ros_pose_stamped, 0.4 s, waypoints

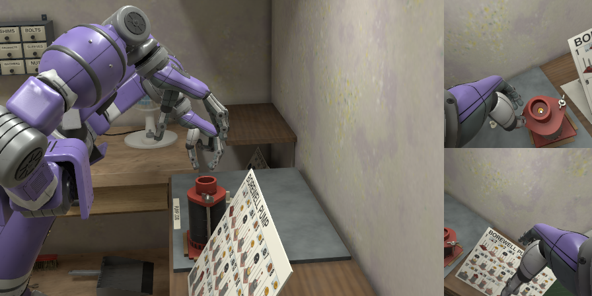R 378 -242 393, 0 0 -100, 100 0 0, 96, tips 15 -12 123, 21 106 124, 4 106 125, -13 107 122. L 419 60 215, -6 -13 -99, -99 -12 7, 22, tips 15 -28 124, 24 -65 126, 6 -65 125, -10 -40 66. Base. Camera 344 -1233 707, 9 94 -33, 99 -10 -3
right_pose: {position: {x: 0.3783, y: -0.2424, z: 0.3933}, orientation: {x: 0.707, y: 0.707, z: 0.000, w: 0.000}}
right_gripper: {position: 0.0960}
right_thumb: {thumb_x: 0.0149, thumb_y: -0.0120, thumb_z: 0.1231}
right_index: {index_x: 0.0211, index_y: 0.1056, index_z: 0.1242}
right_middle: {middle_x: 0.0039, middle_y: 0.1063, middle_z: 0.1253}
right_ring: {ring_x: -0.0125, ring_y: 0.1067, ring_z: 0.1216}
left_pose: {position: {x: 0.4191, y: 0.0598, z: 0.2146}, orientation: {x: 0.748, y: -0.660, z: 0.021, w: 0.068}}
left_gripper: {position: 0.0221}
left_thumb: {thumb_x: 0.0151, thumb_y: -0.0281, thumb_z: 0.1244}
left_index: {index_x: 0.0239, index_y: -0.0653, index_z: 0.1255}
left_middle: {middle_x: 0.0063, middle_y: -0.0651, middle_z: 0.1251}
left_ring: {ring_x: -0.0102, ring_y: -0.0402, ring_z: 0.0659}
base: {forward: 0.0000, left: 0.0000, turn_left: 0.000}

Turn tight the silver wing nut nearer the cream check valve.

right_pose: {position: {x: 0.3780, y: -0.2431, z: 0.3924}, orientation: {x: 0.707, y: 0.707, z: 0.000, w: 0.000}}
left_pose: {position: {x: 0.4190, y: 0.0735, z: 0.1960}, orientation: {x: 0.885, y: -0.460, z: 0.030, w: 0.064}}
left_gripper: {position: 0.0226}
left_thumb: {thumb_x: 0.0163, thumb_y: -0.0277, thumb_z: 0.1243}
left_middle: {middle_x: 0.0062, middle_y: -0.0661, middle_z: 0.1243}
left_ring: {ring_x: -0.0102, ring_y: -0.0402, ring_z: 0.0660}
base: {forward: 0.0000, left: -0.0005, turn_left: 0.000}
